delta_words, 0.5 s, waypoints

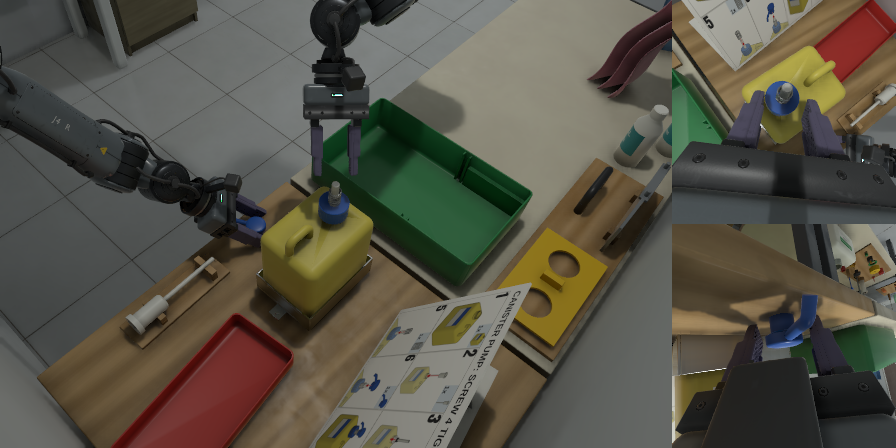R -90 867 599, 71 70 8, -11 0 99, 54. L 42 635 555, 5 76 -64, -100 0 -7, 44. Base. Camera 887, 6 82 58, 100 -7 0

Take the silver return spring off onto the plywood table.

R left 34 up 53 near 10 tipaway 4 cw 7 tipleft 3 open 6 L right 1 down 28 near 24 B500500500
